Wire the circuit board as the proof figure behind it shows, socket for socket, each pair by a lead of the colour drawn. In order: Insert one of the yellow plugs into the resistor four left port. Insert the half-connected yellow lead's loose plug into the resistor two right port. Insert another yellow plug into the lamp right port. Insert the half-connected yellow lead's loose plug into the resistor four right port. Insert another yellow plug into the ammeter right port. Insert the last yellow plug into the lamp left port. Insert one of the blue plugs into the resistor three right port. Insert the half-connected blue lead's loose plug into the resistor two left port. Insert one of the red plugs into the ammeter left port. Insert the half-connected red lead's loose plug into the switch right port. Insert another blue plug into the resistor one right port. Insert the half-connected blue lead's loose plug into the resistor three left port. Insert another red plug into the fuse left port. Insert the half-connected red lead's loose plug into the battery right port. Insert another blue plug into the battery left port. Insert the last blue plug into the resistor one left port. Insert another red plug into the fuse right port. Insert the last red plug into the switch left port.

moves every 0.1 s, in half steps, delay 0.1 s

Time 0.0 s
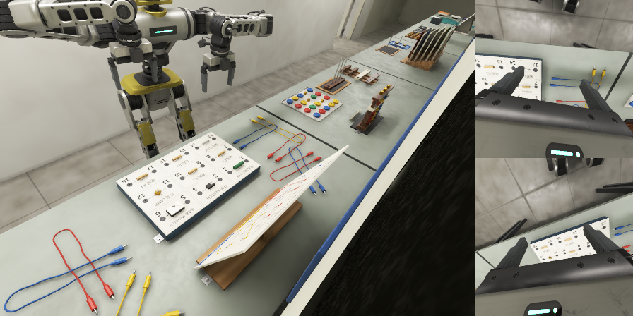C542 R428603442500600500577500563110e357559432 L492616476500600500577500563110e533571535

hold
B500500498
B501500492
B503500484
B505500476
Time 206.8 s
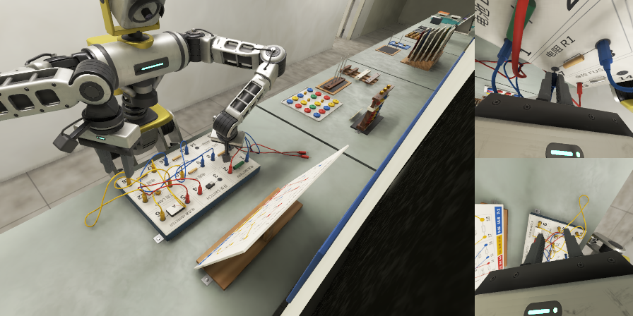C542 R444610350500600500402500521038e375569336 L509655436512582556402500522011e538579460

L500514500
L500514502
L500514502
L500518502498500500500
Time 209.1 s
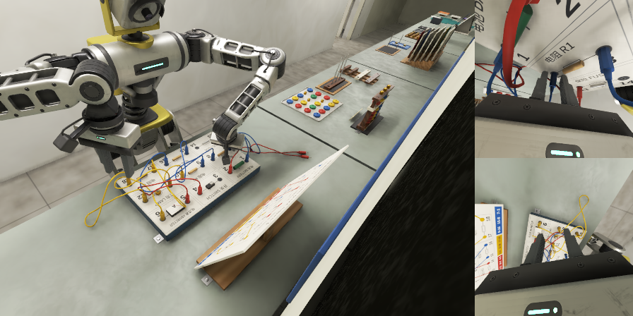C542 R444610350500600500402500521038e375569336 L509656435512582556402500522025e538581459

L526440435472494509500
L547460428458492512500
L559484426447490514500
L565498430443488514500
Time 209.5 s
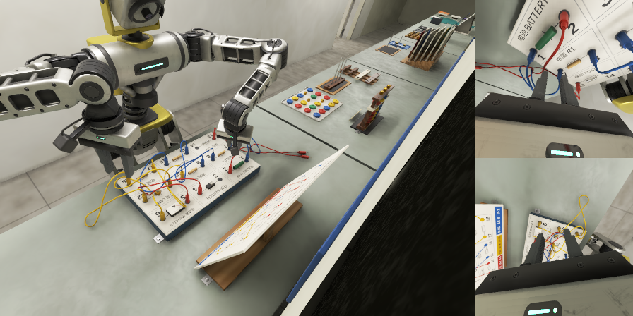C542 R444610350500600500402500521038e375569336 L514644423506592539402499519025e539574464

L566502436444488512500
L568504441444486510500
L570504447444484508504
L576502453444484506500e507526574
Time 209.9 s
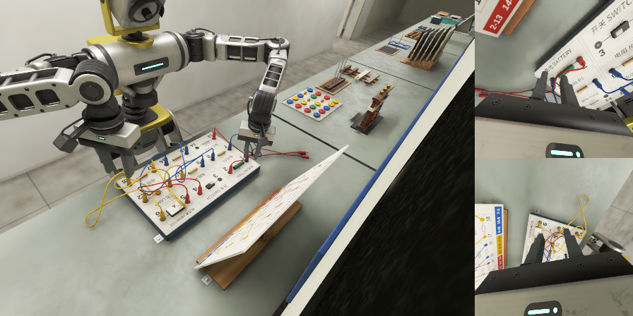C542 R444610350500600500402500521038e375569336 L527644409495600499401495511025e543578479

L584500459442482502500e501522572
L587500467442478500500
L579506479444478500503
L580500489446476496500
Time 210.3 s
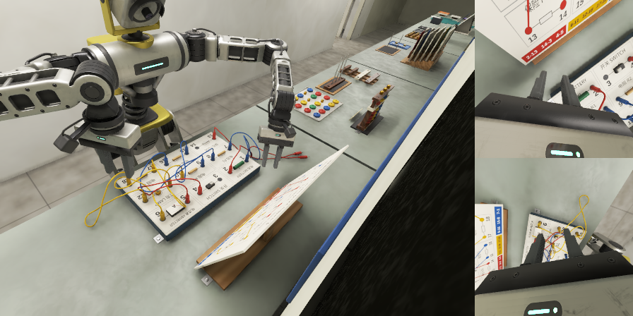C542 R444610350499600500402500521038e375569336 L544645400495591458400494500029e543584494

L586504503448472494500
L587506521450468490500
L589506541454464488504
L576504559464464489500
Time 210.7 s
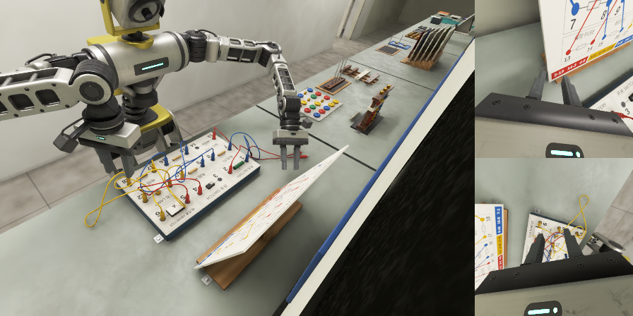C542 R444610350500600500402500521038e375569336 L562646401510569428402496482032e541591509

L565506568474466489500
L559508582482464491500
L554512604492460494500
L546516618500460496500
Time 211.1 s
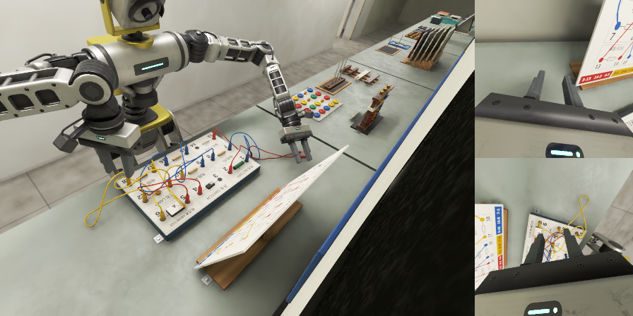C542 R444610350500600500402500521038e375569336 L577647415535551422410497457036e534596523

L536520619506464500503
L524526603510470504500
L517530581512476506500
L510530550508484506500
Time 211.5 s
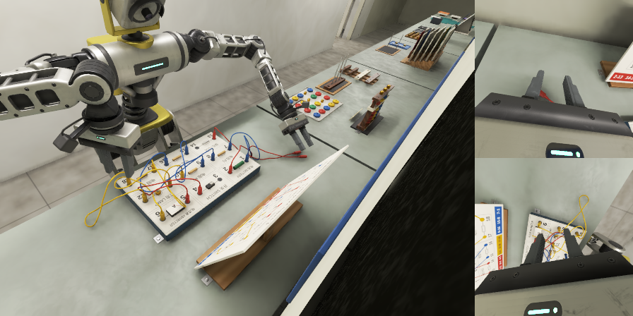C542 R444610350500600500402500521038e375569336 L585651440554553435424499435039e526594535

L507522522504492502500
L504514506
L500506500502500500500
hold
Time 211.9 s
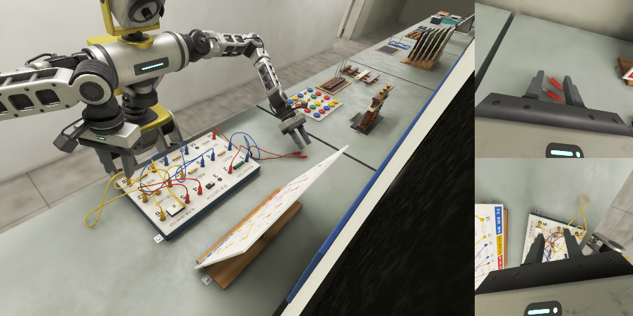C542 R444610350500600500402500521038e375569336 L586656446558557441429500430039e525593537

hold
hold
L502478498502494504500
L504456496504488508500
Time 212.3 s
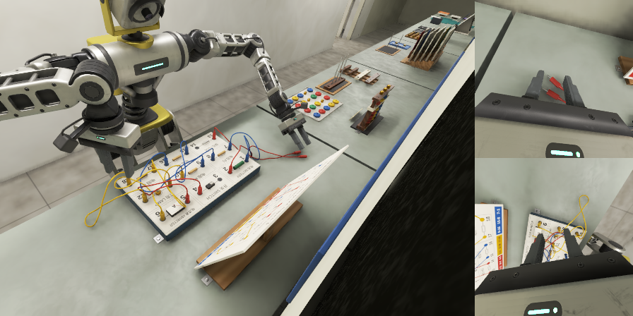C542 R444610350500600500402500521038e375569336 L586656446557557442429500430039e525593537

L506454494507476516500
L504468492511464524500
L498482490511456526500
L494492490507452524500
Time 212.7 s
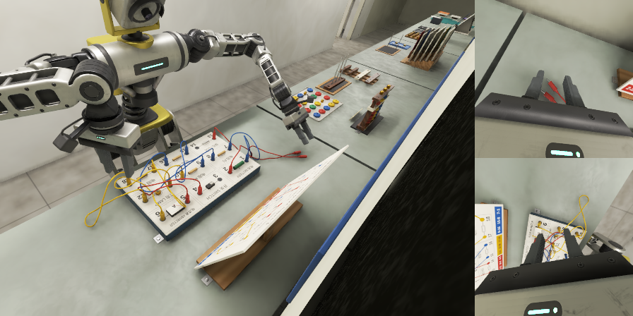C542 R444610350500600500402500521038e375569336 L587648445559567455442497419039e527593534

L492498490505450518500
L490502492503448514500
L484506491502446506500e524528441
L480508491502448498500
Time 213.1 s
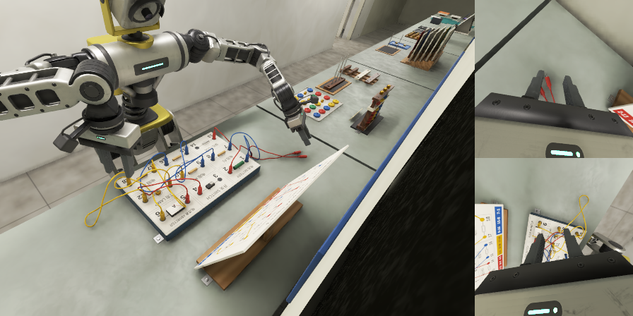C542 R444610350500600500402500521038e375569336 L585647443560577479475493403039e533600524

L476514493506452488500
L476522497509458482500
L484532501509470480500
L494536504509482484500
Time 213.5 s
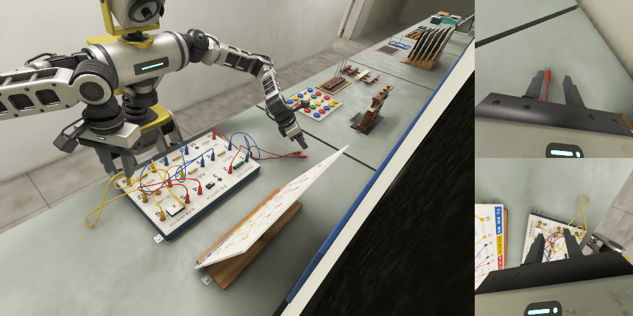C542 R444610350500600500402500521038e375569336 L581650441568573505510497401039e536607511

L500530504506492490500
L502518502
hold
hold
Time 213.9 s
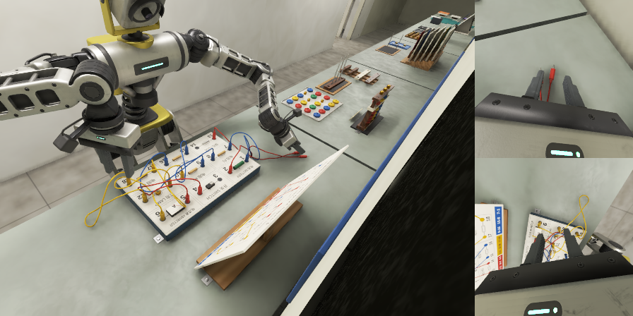C542 R444610350500600500402500521038e375569336 L580656442573567514518500402039e536611506

hold
L510516502500502500488
L518532503500504500482
L522544505
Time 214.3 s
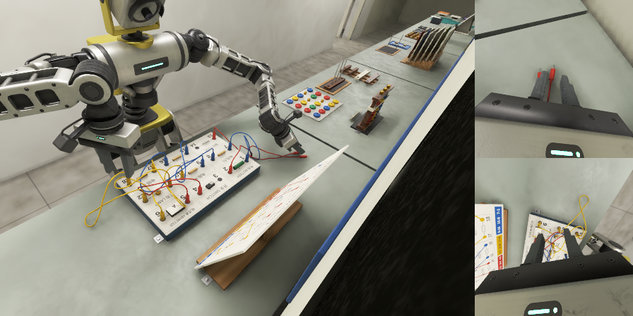C542 R444610350500600500402500521038e375569336 L581658442573567513517500402021e536612506

L522546505
L518536503
L510520500
hold
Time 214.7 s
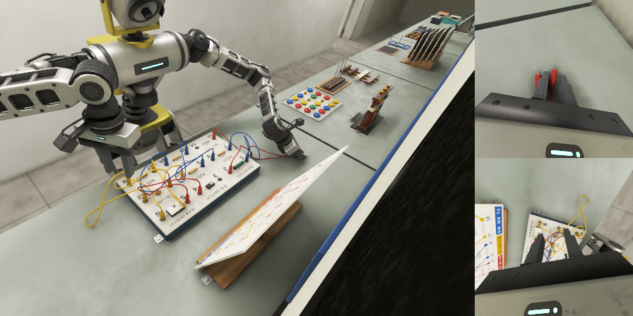C542 R444610350500600500402500521038e375569336 L586666443573567512517500401021e535614506

L500502502
L500502502500500500479
hold
hold
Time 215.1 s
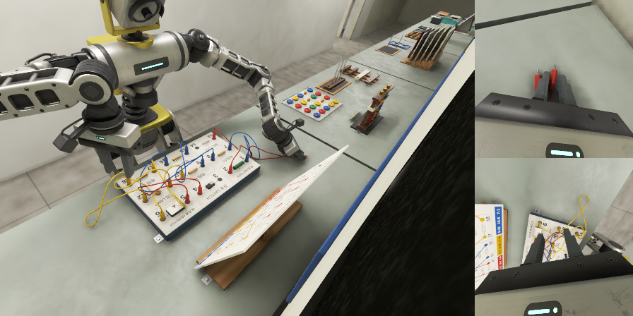C542 R444610350500600500402500521038e375569336 L586666443574566512517500401011e535614506

hold
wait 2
L496476498498504504500
L486448497498508508500
L462424499497520516500
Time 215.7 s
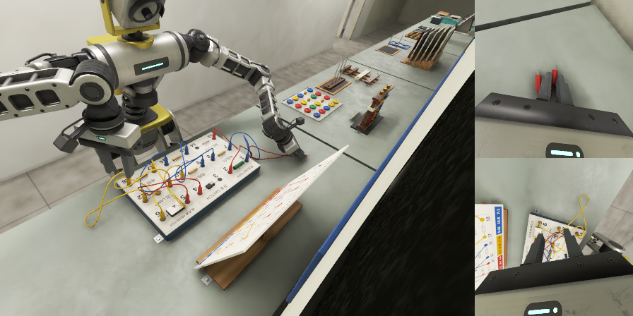C542 R444610350500600500402500521038e375569336 L585663443573568510515499401011e535613507

L434416498495532526500
L414424495497538534500
L404440492499542538500
L398452492503542540500
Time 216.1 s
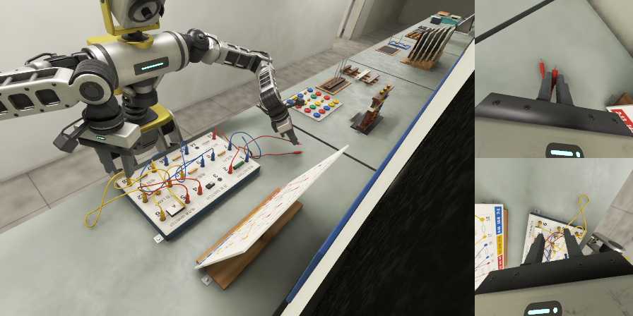C542 R444610350500600500402500521038e375569336 L570647442558581493492498400011e535604517

L394458492504540542500e499466520
L390466492508538544500e506472502
L388470492512538544500e511488484
L386474494516538545500
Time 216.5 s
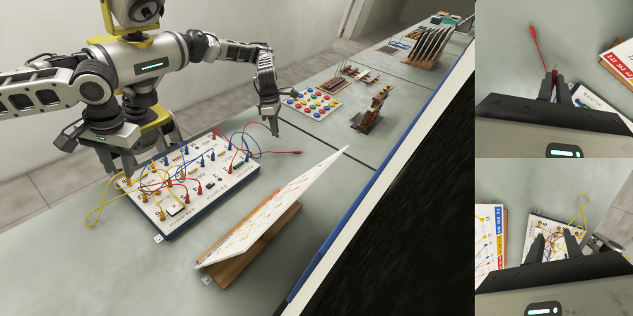C542 R444610350500600500402500521038e375569336 L548639440528595484464495407011e535597521

L386476494520536543500
L386478492524536541500
L384482492528534541500e523506419
L384484492531532539500e523488415
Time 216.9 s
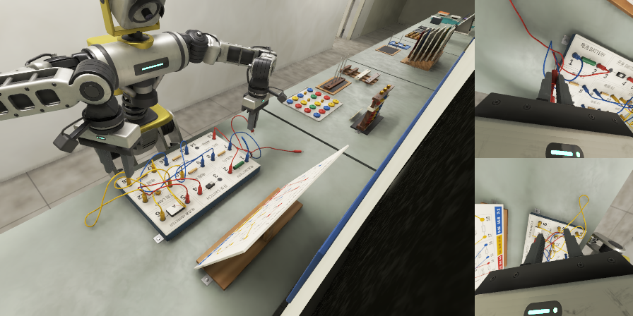C542 R444610350500600500402500521038e375569336 L524634439495600496442494419011e539598512

L386486492533532537500e520474405
L386490492537532533500e516466395
L388494490539530531500e506466384
L388504488541528530500e495470376
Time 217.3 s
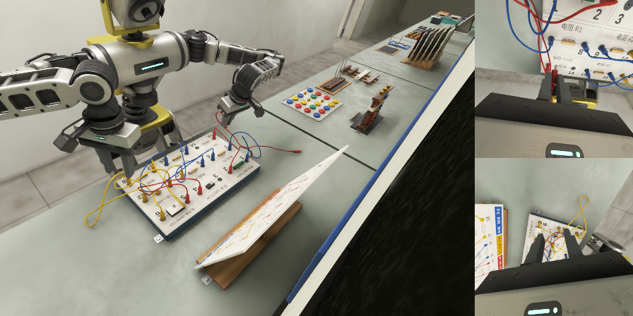C542 R444610350499600500402500521038e375569336 L499631437473593526426497433011e543593491

L394518486541524528500e481492375
L418548487533518519500e476526403
L448572490522510513500
L474576497510504506500
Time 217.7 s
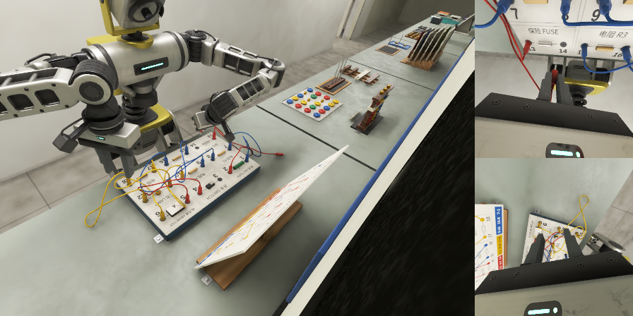C542 R444610350500600500402500521038e375569336 L480638435464576554416500445011e540592467

L492564500
L500542500
L502522498
L502508498
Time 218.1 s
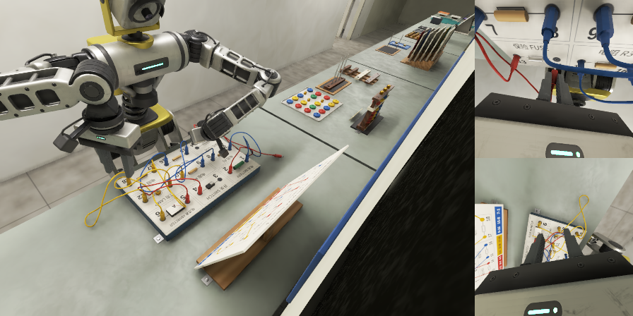C542 R444610350500600500402500521038e375569336 L478650434464574556416500446011e537600463

L500502500
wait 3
L500500500
L500504502
L500506502
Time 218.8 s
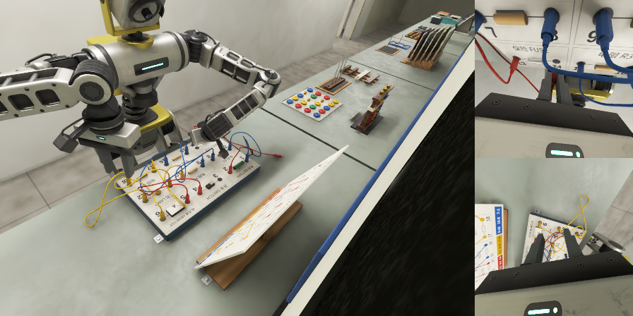C542 R444610350500600500402500521038e375569336 L478650434464574556416500446011e537601463

L500510502
L500510500
L498510500
L498512500
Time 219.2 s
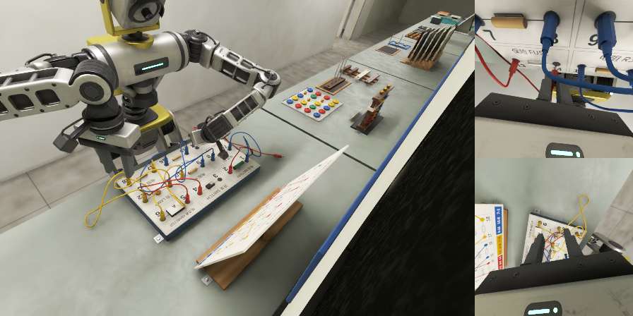C542 R444610350500600500402500521038e375569336 L478652435464574556416500446011e537602463

L500512500
L500512500
L500514500
L500516500
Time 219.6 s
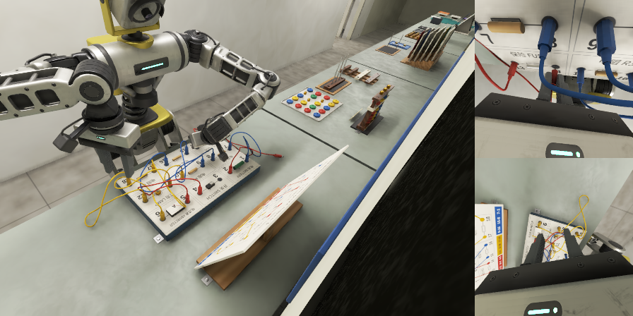C542 R444610350500600500402500521038e375569336 L478654434464574556416500446011e537603463

L500518500
L500520500
L500524500
L500524500
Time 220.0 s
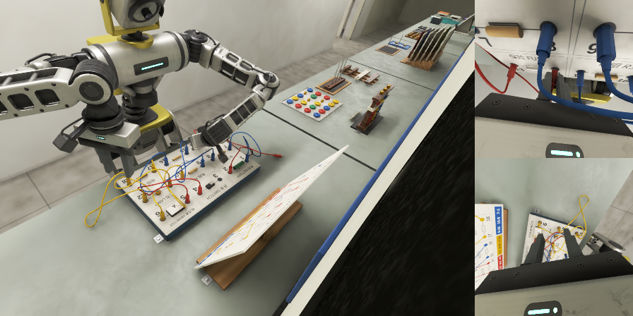C542 R444610350500600500402500521038e375569336 L478655434463573557416500446011e536603463

L500524500
L500526502
L500500500498500498500
hold
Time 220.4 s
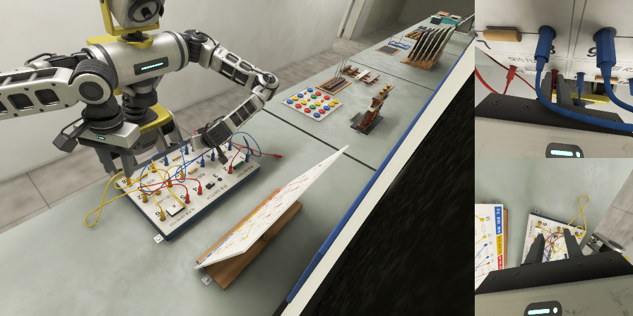C542 R444610350500600499402500521038e375569336 L478656434463573558416500446011e536604463

hold
hold
R500500500
hold
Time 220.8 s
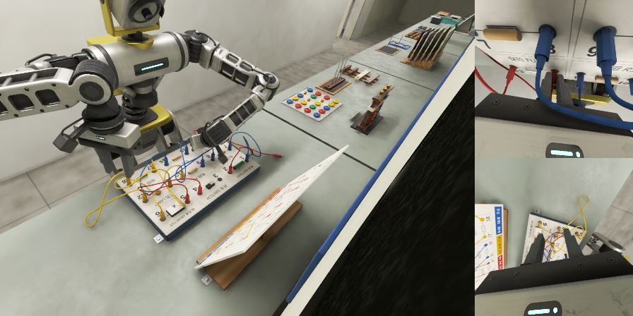C542 R444610350500600500402500521038e375569336 L477656434464574557416500446011e536604463

L500500500498500500514
hold
hold
hold
hold
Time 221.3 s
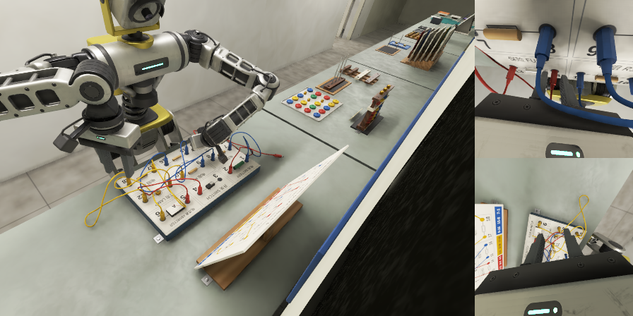C542 R444610350500600500402500521038e375569336 L477656434464574557416500446025e536604463

hold
L506480490
L515458481
L529434475494496496500
L545422478488494492500
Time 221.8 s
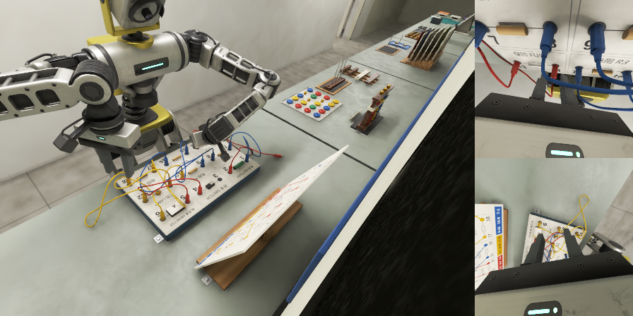C542 R444610350500600500402500521038e375569336 L480650432464574556416500446025e537601462

L570434493479486485500
L590458507471480479500
L603476518467476473500
L605484520465474471504
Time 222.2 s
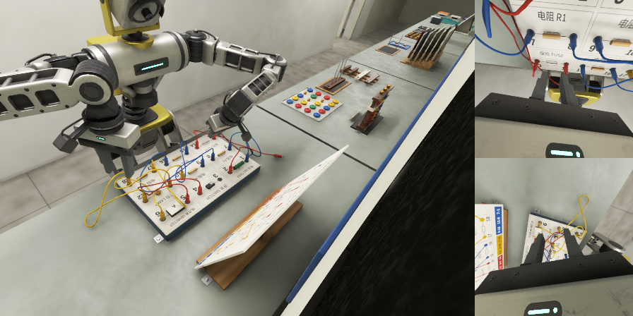C542 R444610350500600500402500521038e375569336 L496638431469587538423500437025e542590473

L607488522467474469500
L609490522469474467504
L611492524473474465500
L613492526475474463500
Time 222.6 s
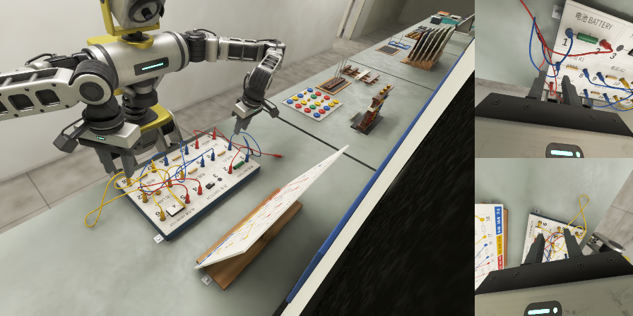C542 R444610350500600500402500521038e375569336 L519635436486599510437499423032e543585498

L613492526475472463500
L613492526477472463505
L607492526481474465500
L595492524485478469500
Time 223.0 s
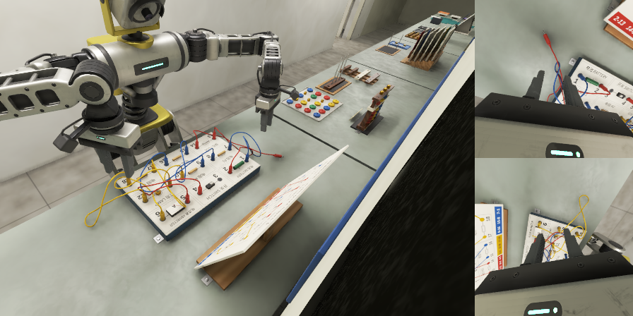C542 R444610350500600500402500521038e375569336 L546633442516598492455500410037e537584519

L565494516491484478500
L534498509494492488500
L512500502498496494500
L504500500
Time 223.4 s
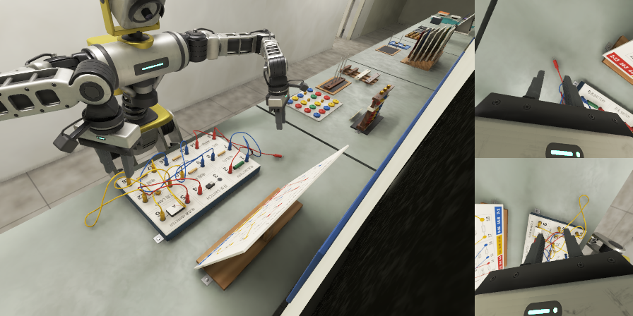C542 R444610350500600500402500521038e375569336 L555632445527596489462500407037e535584523

hold
hold
hold
L498496496504492496500
L494494494510482490500e517492469
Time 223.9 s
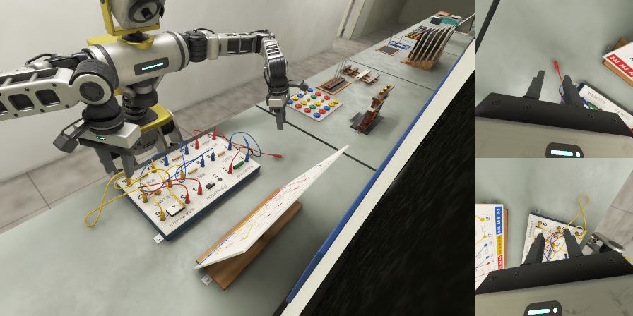C542 R444610350500600500402500521038e375569336 L556632445528595489463500407037e535584523

L490498490515470485500
L488504488515462479500
L487514485509460474500
L485524485505460470500
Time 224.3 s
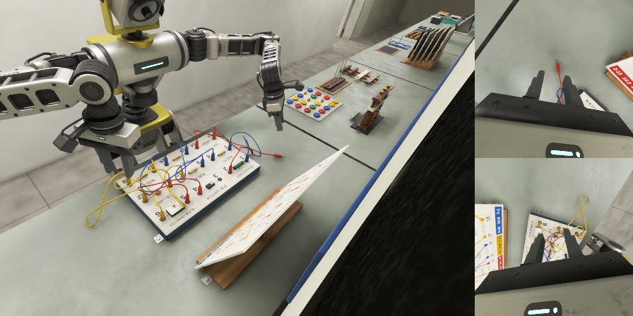C542 R444610350500600499402500521038e375568336 L554632443539592504483511402037e540584512

L484538487499462466500
L485550485493468462500e510524438
L490564490488480460500e506516448
L496574492485490461500e504506450
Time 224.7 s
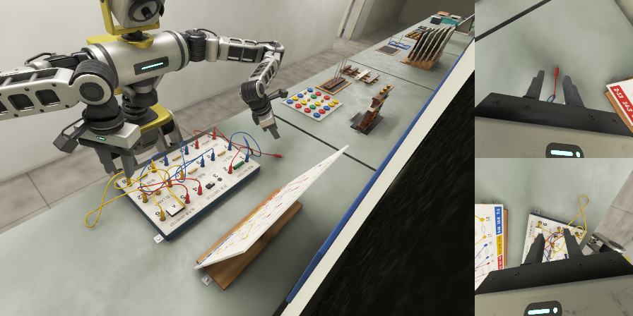C542 R444610350500600500402500521038e375568336 L551640440557580517513512402037e543588498

L504568496489498472500e501504460
L510554498493500484500e501504476
L508536500e500504490
L504518502
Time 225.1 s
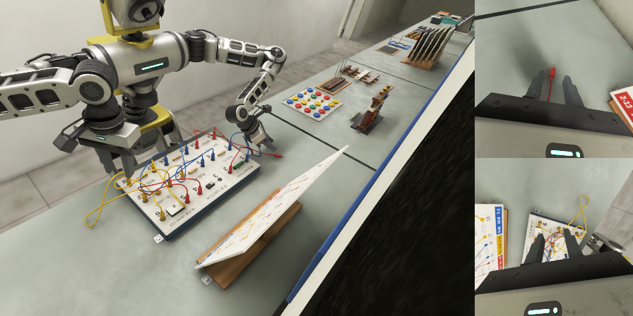C542 R444610350500600500402500521038e375569336 L551654439573567514518500402037e543590490

hold
L502502500
hold
L500500500
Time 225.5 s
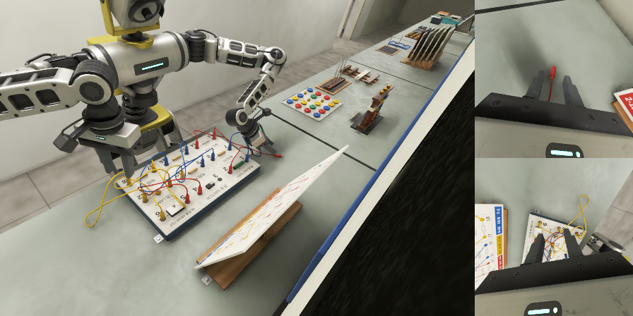C542 R444610350500600500402500521038e375569336 L552656439573567513518500402037e543590489

hold
hold
L500474500500502502500
L502450500498502506500
L508444504493502524500
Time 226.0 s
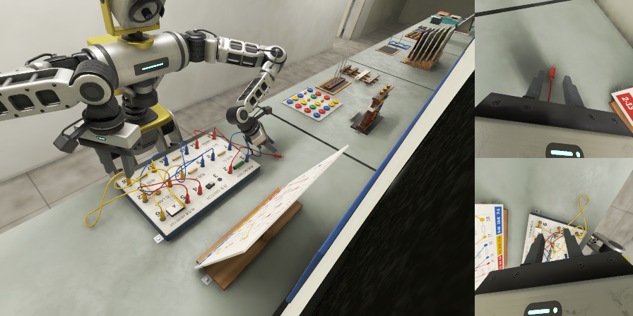C542 R444610350500600500402500521038e375569336 L552652439572568513517500401037e543589490

L512452504490504542500
L514474505490506550500
L512502502492504550500
L508528500497502536500
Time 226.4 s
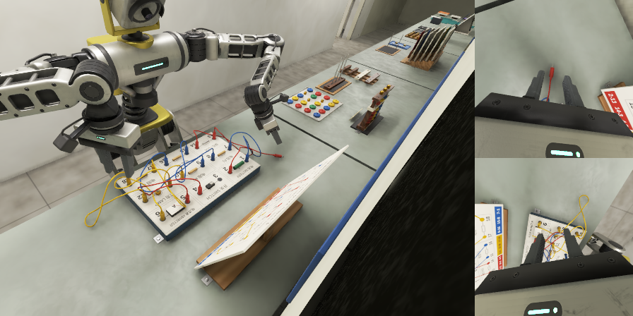C542 R444610350500600500402500521038e375569336 L554645440549587506515498401037e542582504

L506544500499500522500
L502538500e502506496
L500522500
L500506498500500500500
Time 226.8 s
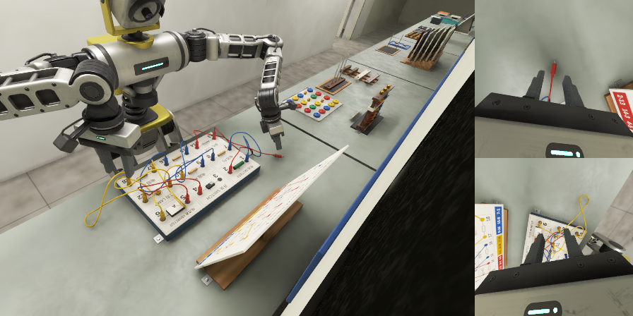C542 R444610350500600500402500521038e375569336 L555652440536593505515500401037e541584507

hold
L500500500
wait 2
L504518500500500498493
L508536502500500498489
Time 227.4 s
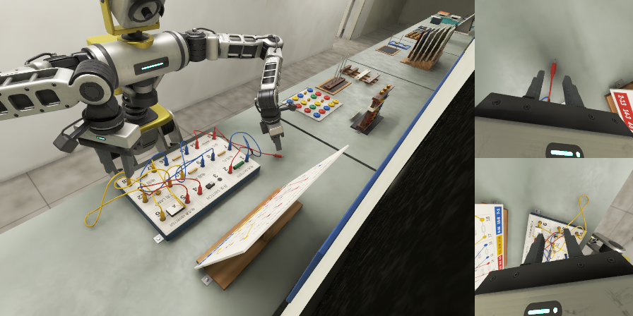C542 R444610350500600500402500521038e375568336 L555653439536593505515500401037e541584506

L512548502502500498500
L514550503
L510538502
L506520500
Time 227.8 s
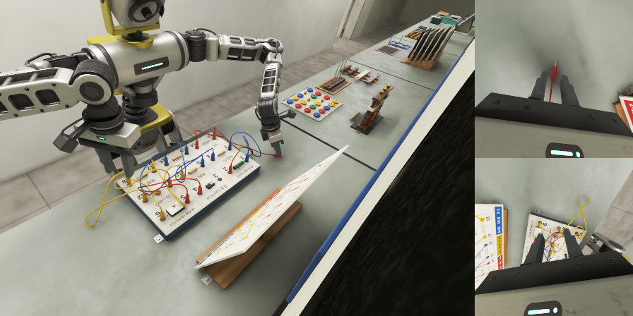C542 R444610350500600500402500521038e375568336 L558662440537593506515501401026e542587505

L502508500
hold
L500500500
L500500500500500500474
